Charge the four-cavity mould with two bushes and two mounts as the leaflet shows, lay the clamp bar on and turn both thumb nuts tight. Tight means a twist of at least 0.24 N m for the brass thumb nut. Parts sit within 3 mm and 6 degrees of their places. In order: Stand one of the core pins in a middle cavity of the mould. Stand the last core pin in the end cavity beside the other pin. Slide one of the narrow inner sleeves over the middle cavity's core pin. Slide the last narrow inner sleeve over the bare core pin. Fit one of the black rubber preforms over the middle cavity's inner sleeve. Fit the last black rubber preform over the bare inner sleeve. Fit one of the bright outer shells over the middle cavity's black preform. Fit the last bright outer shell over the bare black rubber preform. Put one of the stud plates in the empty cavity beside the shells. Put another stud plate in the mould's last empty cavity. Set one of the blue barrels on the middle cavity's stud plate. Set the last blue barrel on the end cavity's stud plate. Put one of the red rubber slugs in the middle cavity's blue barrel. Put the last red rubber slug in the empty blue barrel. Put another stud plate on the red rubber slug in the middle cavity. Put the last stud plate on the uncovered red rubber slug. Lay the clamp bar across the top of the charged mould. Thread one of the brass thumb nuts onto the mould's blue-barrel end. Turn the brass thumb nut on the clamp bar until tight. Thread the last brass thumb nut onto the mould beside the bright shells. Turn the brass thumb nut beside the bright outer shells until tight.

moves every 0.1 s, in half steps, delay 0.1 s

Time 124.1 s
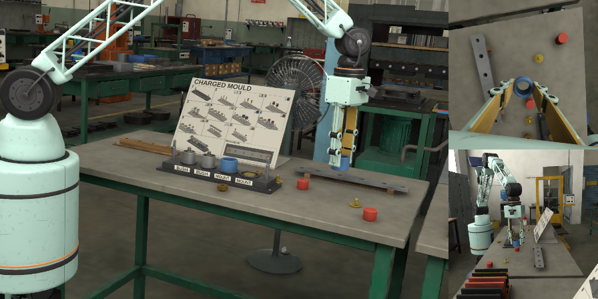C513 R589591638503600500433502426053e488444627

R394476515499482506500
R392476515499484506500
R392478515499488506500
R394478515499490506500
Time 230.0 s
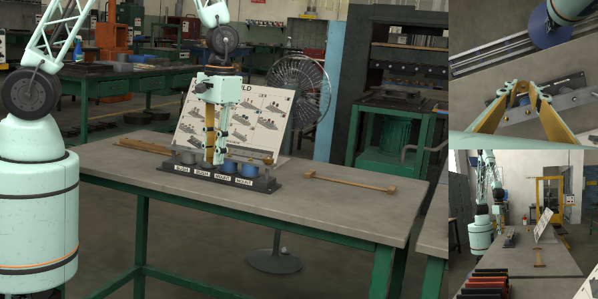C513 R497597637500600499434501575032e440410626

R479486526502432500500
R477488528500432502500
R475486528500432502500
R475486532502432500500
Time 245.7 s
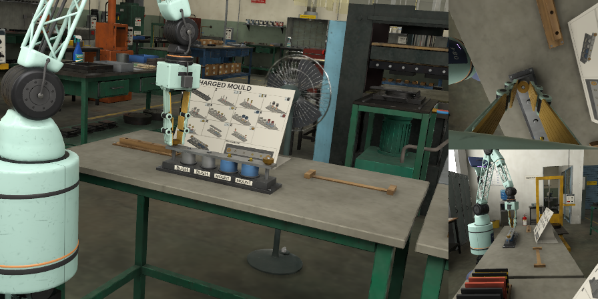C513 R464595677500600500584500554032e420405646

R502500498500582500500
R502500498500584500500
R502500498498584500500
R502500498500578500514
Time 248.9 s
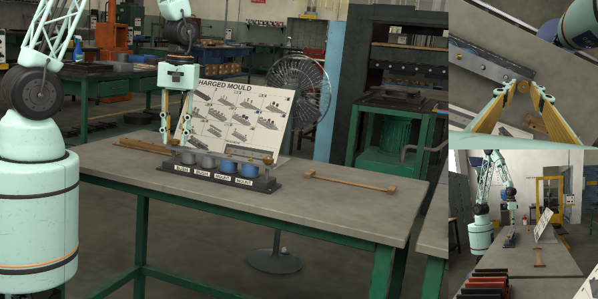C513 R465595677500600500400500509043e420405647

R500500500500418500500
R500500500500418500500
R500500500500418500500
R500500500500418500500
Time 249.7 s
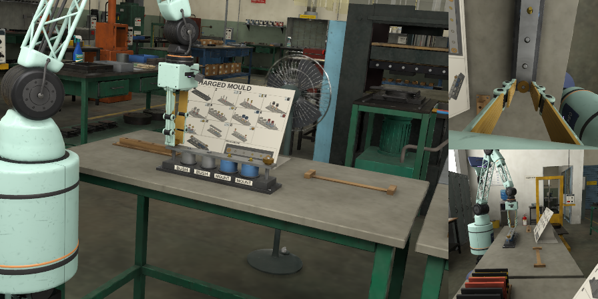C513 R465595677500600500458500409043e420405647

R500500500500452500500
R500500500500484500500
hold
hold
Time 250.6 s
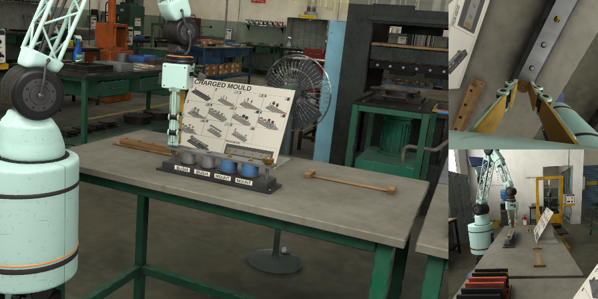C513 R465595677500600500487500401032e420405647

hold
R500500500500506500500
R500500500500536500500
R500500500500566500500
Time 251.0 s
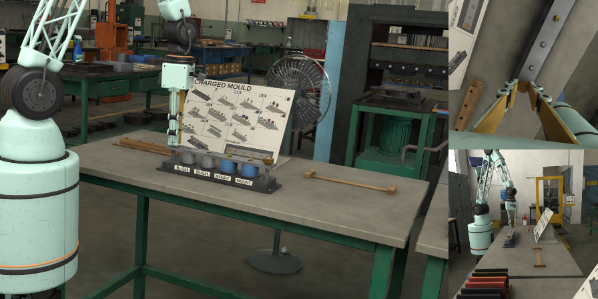C513 R465595677500600500482500402031e420405647

R500500500500580500500
R500500500500582500500
R500500500500584500500
R500500500500584500500
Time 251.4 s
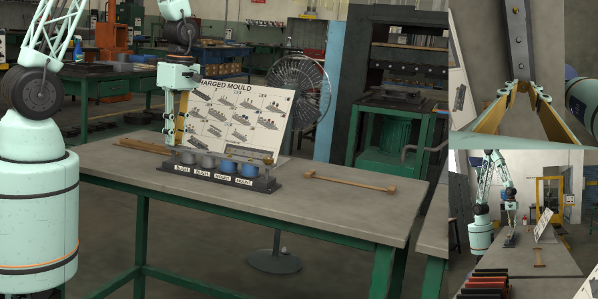C513 R465595676500600500430500428031e420405647

R502500500500582500500
R502500500500582500500
R502500500500582500500
R502500502500582500500
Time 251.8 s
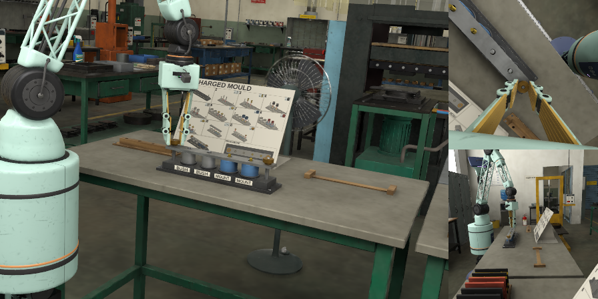C513 R465595676500600500402500482031e420405647

R502500502500584498500
R502500500500584500500
R502500500500582500500
R502500500500582498500
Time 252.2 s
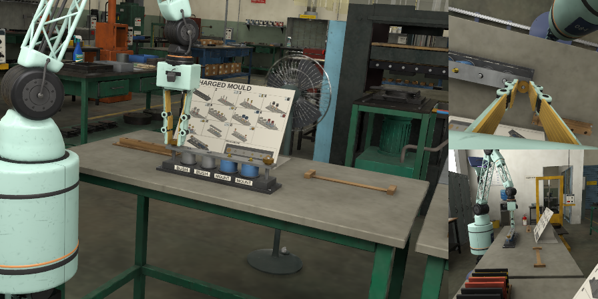C513 R464595676499600500410499543031e420405647

R502500500500582500500
R502500500500582500500
R502500500500582498500
R502500500500582498500
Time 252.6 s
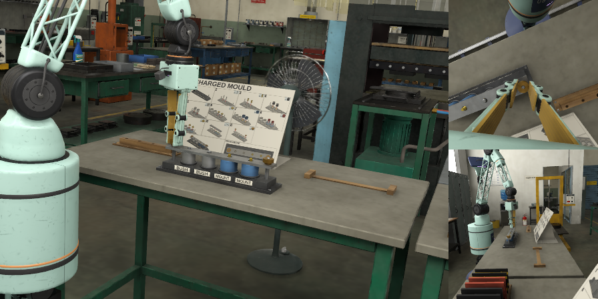C513 R464595676500600500451500587031e420405647

R502500500500582500500
R502500500500584500500
R502500500500582500500
R502500500500582500500
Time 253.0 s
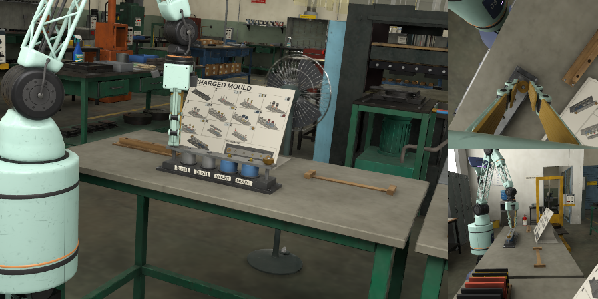C513 R464595677500600500511500599031e420405647

R502500500500584500500
R502500500500584500500
R502500500500582500500
R502500500500582500500
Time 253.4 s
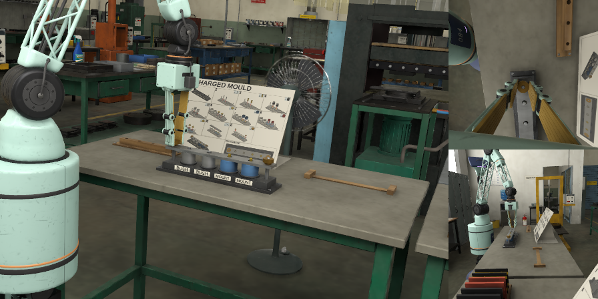C513 R464595677500600500567500574031e420405647

R502500500500582500500
R502500500498582500500
R502500500500582500500
R502500500500582500500
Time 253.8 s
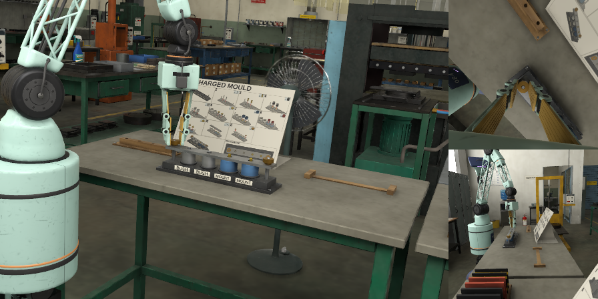C513 R464595677500600500598500522031e420405647

R502500498500582500500
R502500500500574500514
R502500500500546500511
hold
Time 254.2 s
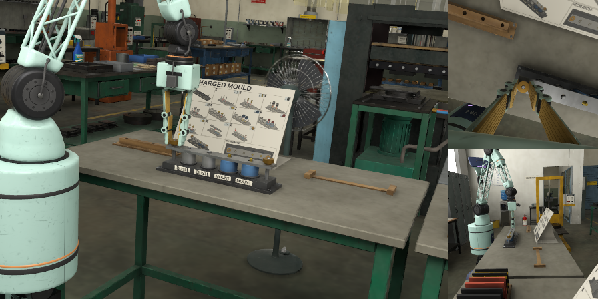C513 R465595677500600500594500466033e420405647

hold
R498500498500490500500
R498500500500462500500
R500500500500432500500
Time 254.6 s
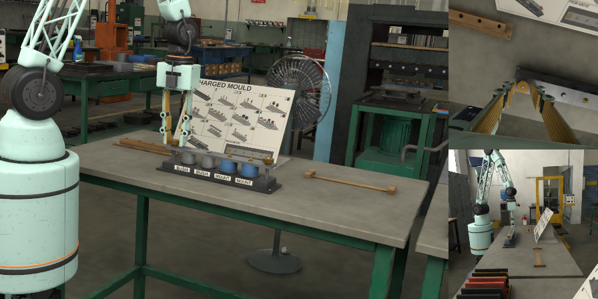C513 R465595676500600500595500469043e420405647

R500500500500418500500
R500500500500416500500
R500500500500418500500
R500500500500418500500
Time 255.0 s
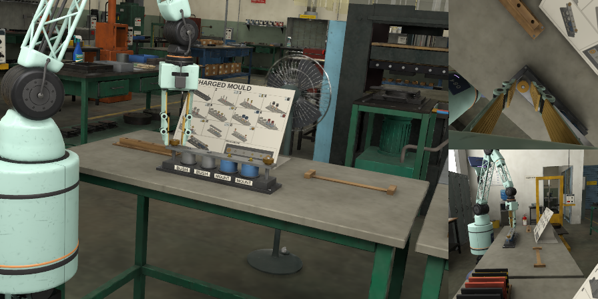C513 R465595677500600500596500528043e420405647

R500500500500418500500
R500500500500418500500
R500500500500418500500
R500500500500418500500
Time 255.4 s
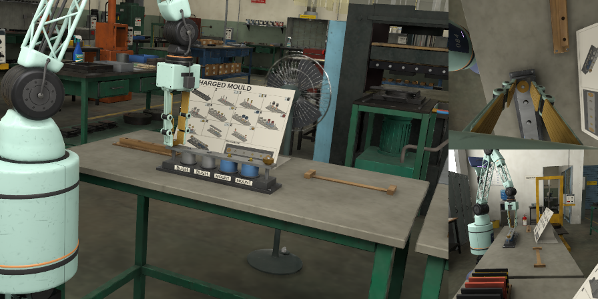C513 R465595677500600500562500578043e420405647

R500500500500418500500
R500500500500418500500
R500500500500416500500
R500500500500416500500
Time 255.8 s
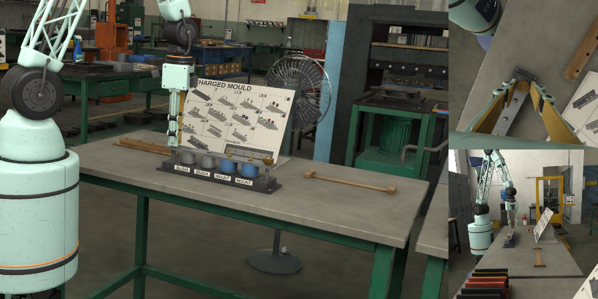C513 R465595677500600500505500600043e420405647

R500500500500418500500
R500500500500418500500
R500500500500418500500
R500500500500418500500
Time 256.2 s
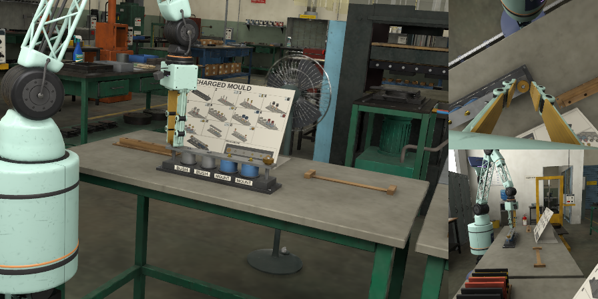C513 R465595677500600500446500584043e420405647

R500500498500418500500
R500500500500418500500
R500500500500418500500
R500500500500418498500
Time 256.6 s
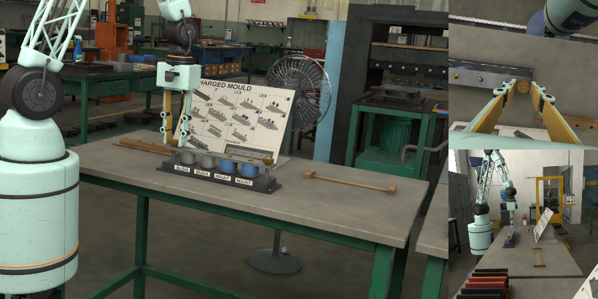C513 R465595677500600500407499537043e420405647

R500500500500418498500
R500500500500418500500
R502500500500418500500
R500500500500418500500
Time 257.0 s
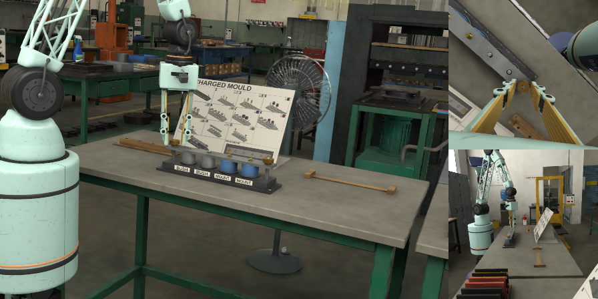C513 R465595677500600500403500477043e420405647

R498500500500418500500
R500500500500418500500
R500500500500418500500
R500500500500418500500
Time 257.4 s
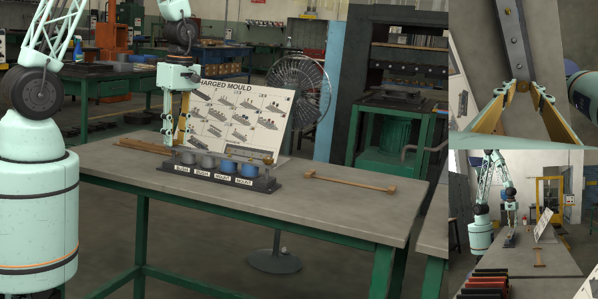C513 R465595677500600500434500425043e420405647

R500500500500418500500
R500500500500428500500
R500500500500458500500
hold
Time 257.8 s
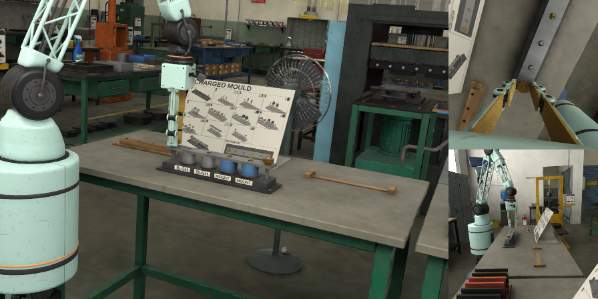C513 R465595677500600500484500401043e420405647

hold
R500500500500500500480
hold
hold
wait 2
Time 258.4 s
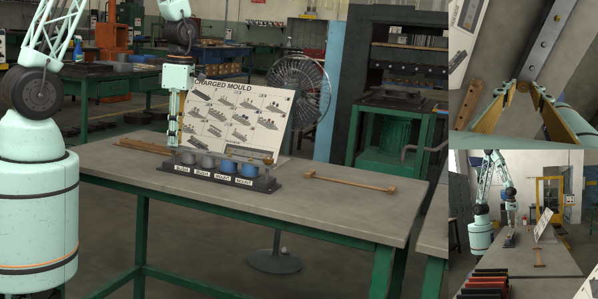C513 R465595677500600500486500401043e420405647

hold
hold
hold
R500500500500502500500
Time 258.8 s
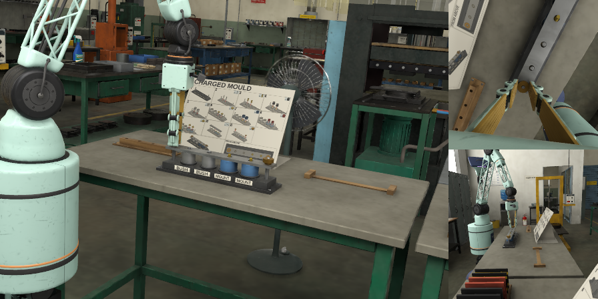C513 R465595677500600500486500401032e420405647

R500500500500526500500
R500500500500558500500
R500500500500576500500
R500500500500580500500
